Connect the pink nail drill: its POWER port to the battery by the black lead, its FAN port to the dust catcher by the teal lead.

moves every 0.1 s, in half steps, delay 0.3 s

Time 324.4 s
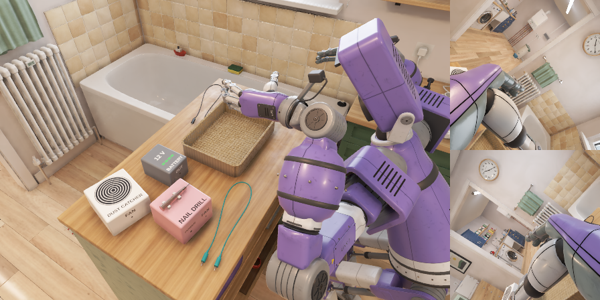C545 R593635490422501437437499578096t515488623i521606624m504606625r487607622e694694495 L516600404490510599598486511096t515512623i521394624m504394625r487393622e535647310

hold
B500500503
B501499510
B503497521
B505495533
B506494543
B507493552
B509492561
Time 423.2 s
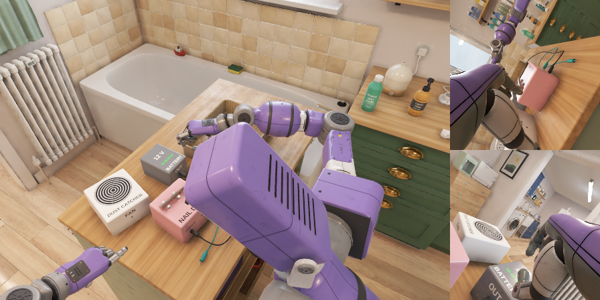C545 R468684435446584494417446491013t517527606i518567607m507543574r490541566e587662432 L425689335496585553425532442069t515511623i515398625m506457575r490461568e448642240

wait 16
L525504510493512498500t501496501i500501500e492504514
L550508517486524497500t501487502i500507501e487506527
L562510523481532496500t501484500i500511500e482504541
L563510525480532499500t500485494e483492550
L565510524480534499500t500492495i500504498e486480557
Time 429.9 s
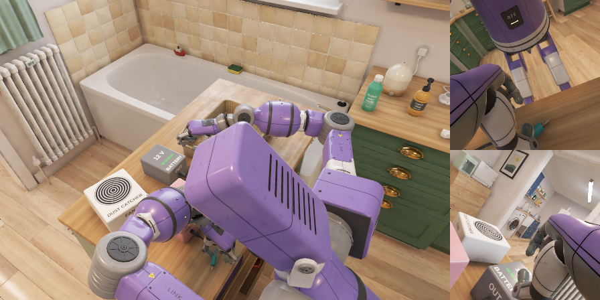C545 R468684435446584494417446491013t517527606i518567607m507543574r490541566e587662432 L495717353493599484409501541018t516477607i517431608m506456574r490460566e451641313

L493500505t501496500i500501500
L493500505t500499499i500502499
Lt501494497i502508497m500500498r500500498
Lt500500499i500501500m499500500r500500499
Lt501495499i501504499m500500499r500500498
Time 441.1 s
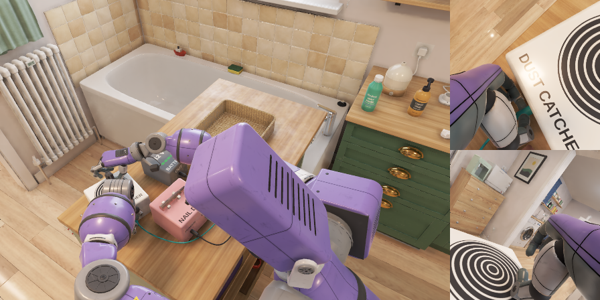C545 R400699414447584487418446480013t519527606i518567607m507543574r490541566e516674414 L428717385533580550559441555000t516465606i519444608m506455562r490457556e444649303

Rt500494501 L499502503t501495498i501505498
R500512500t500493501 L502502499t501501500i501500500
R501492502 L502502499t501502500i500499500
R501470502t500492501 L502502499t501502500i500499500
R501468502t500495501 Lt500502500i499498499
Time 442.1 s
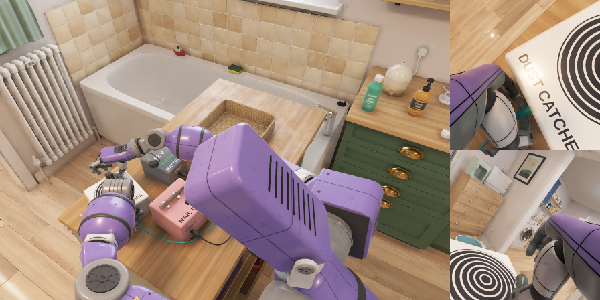C545 R400694414447584487418446480018t517522606i518567607m507543574r490541566e517672415 L428717385533580550559441555009t515471606i518438608m506455564r490458557e444649303

R509460495e509470513 L491466482i500501500m500501505r500501504
R528446483 L496444472
R546440469t499496500i499504500 L507426467t500503500i500497500
R557450465t499491500i499510500 L517414466t499509501i499491500r500500501
R555462464t498488502i498512501 L524412467t498513502i498488501
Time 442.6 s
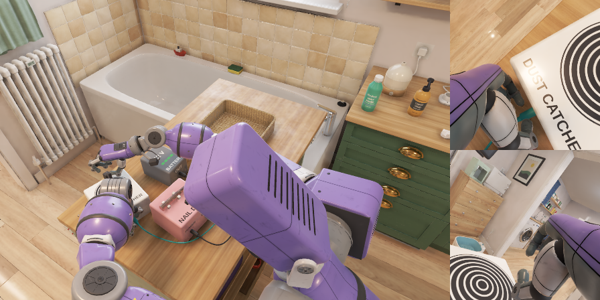C545 R401689413447584487419445480013t518527606i518567607m507543574r490541566e520667418 L427712382533580550559441555013t517473607i517433608m506457573r490459565e443645299

R534482476 L527414470t498510501
R513492491i499504501 L530414471e509452469
L527420475t500501500e511454474
L524434478e511462479
L515462488
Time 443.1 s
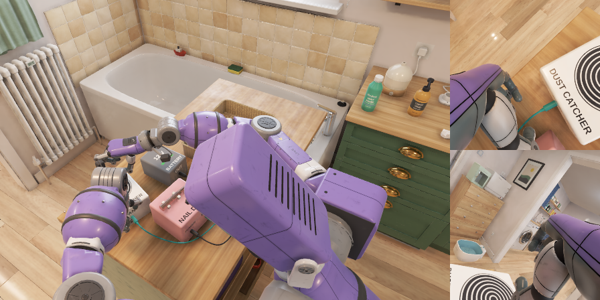C545 R413679406447584487419445480031t516515608i516579608m507543574r490541566e531660425 L433690374533580550559441555031t516485608i516422609m506457574r490460566e444633289

hold
hold
hold
hold
hold
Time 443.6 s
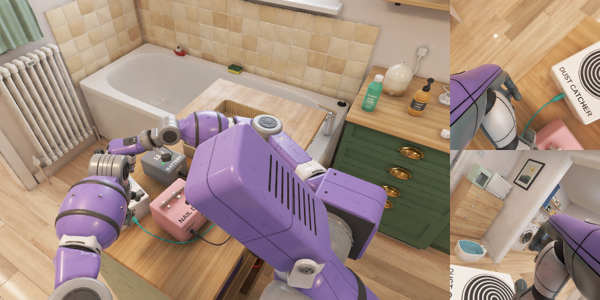C545 R413679406447584487419445480032t516514608i516579609m507543574r490541566e531660425 L437679370533580550559441555031t516485608i516421609m506457574r490460566e445628286

hold
hold
hold
hold
hold
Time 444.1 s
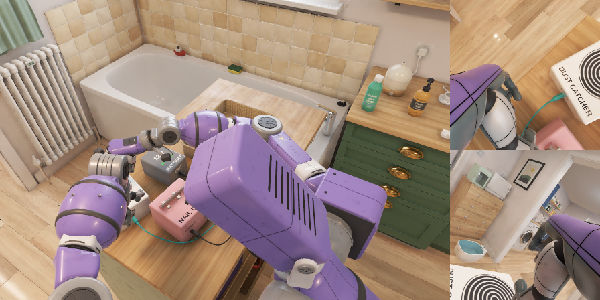C545 R413679406447584487419445480032t516514608i516579609m507543574r490541566e531660425 L437679370533580550559441555031t516485608i516421609m506457574r490460566e445628286

hold
hold
hold
hold
hold
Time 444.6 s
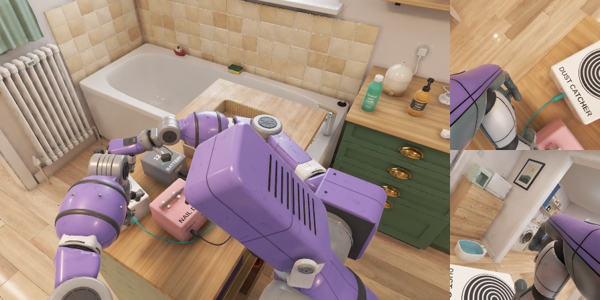C545 R413679406447584487419445480032t516514608i516579609m507543574r490541566e531660425 L437679370533580550559441555031t516485608i516421609m506457574r490460566e445628286

done
